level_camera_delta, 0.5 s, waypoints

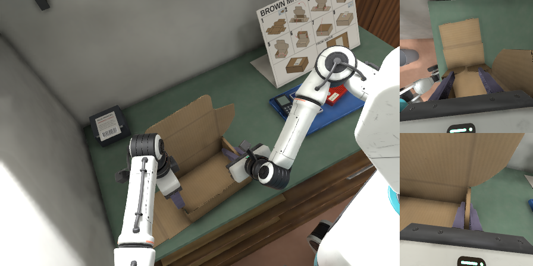R -26 803 482, -45 58 68, 84 1 55, 10. L -193 746 316, 0 100 0, -53 -1 85, 74. Base. Camera 833, -12 81 57, 99 15 0

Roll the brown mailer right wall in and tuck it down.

R499501501503501502498 L498479492500521500501 B500500500
